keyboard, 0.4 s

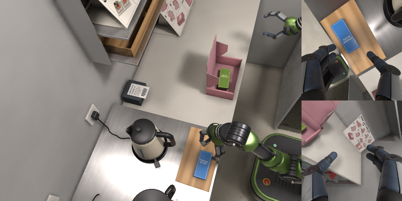R 425 1120 959, -83 30 48, 2 -83 56, 72, tips 0 -45 146, 12 44 147, -12 44 147. L 71 1164 339, -26 94 -20, -55 3 84, 75, tips 0 46 146, 12 -46 147, -12 -46 147. Base. Camera 1386, -14 88 45, 99 16 0

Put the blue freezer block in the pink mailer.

R> s1 x1 L> a17 f13 s36 i11 q19 l9
